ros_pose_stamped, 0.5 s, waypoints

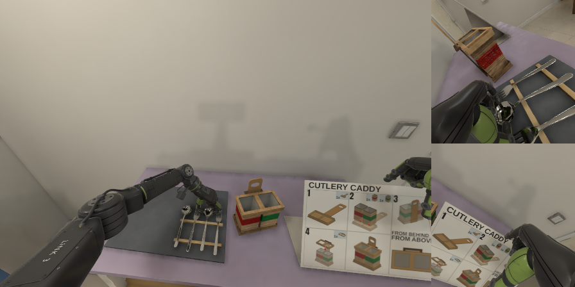R 387 -473 329, 0 0 -100, 98 -17 0, 68, tips 15 -10 124, 15 102 125, 6 43 74, -10 41 66, -21 40 59. L 532 45 17, -13 1 -99, 8 100 0, 24, tips 17 -19 107, 16 -73 109, 6 -44 67, -10 -40 59, -21 -40 54. Camera 113 0 631, 86 3 -51, 3 -100 0
right_pose: {position: {x: 0.3872, y: -0.4735, z: 0.3289}, orientation: {x: 0.766, y: 0.643, z: 0.001, w: 0.000}}
right_gripper: {position: 0.0683}
right_thumb: {thumb_x: 0.0149, thumb_y: -0.0105, thumb_z: 0.1236}
right_index: {index_x: 0.0154, index_y: 0.1022, index_z: 0.1249}
right_middle: {middle_x: 0.0063, middle_y: 0.0434, middle_z: 0.0742}
right_ring: {ring_x: -0.0097, ring_y: 0.0405, ring_z: 0.0661}
right_little: {little_x: -0.0212, little_y: 0.0396, little_z: 0.0595}
left_pose: {position: {x: 0.5316, y: 0.0455, z: 0.0172}, orientation: {x: -0.042, y: -0.997, z: -0.001, w: 0.066}}
left_gripper: {position: 0.0244}
left_thumb: {thumb_x: 0.0168, thumb_y: -0.0189, thumb_z: 0.1069}
left_index: {index_x: 0.0165, index_y: -0.0728, index_z: 0.1086}
left_middle: {middle_x: 0.0060, middle_y: -0.0438, middle_z: 0.0670}
left_ring: {ring_x: -0.0096, ring_y: -0.0401, ring_z: 0.0592}
left_little: {little_x: -0.0211, little_y: -0.0398, little_z: 0.0538}

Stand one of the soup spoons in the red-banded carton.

right_pose: {position: {x: 0.3871, y: -0.4735, z: 0.3290}, orientation: {x: 0.766, y: 0.643, z: 0.001, w: 0.000}}
right_gripper: {position: 0.0684}
right_thumb: {thumb_x: 0.0156, thumb_y: -0.0103, thumb_z: 0.1236}
right_index: {index_x: 0.0149, index_y: 0.1030, index_z: 0.1246}
right_middle: {middle_x: 0.0063, middle_y: 0.0435, middle_z: 0.0743}
right_ring: {ring_x: -0.0097, ring_y: 0.0397, ring_z: 0.0655}
right_little: {little_x: -0.0214, little_y: 0.0396, little_z: 0.0590}
left_pose: {position: {x: 0.5253, y: 0.0415, z: 0.0579}, orientation: {x: -0.056, y: -0.997, z: 0.006, w: -0.053}}
left_gripper: {position: 0.0097}
left_thumb: {thumb_x: 0.0163, thumb_y: -0.0228, thumb_z: 0.1050}
left_index: {index_x: 0.0176, index_y: -0.0654, index_z: 0.1057}
left_middle: {middle_x: 0.0061, middle_y: -0.0450, middle_z: 0.0629}
left_ring: {ring_x: -0.0101, ring_y: -0.0415, ring_z: 0.0566}
left_little: {little_x: -0.0214, little_y: -0.0416, little_z: 0.0513}
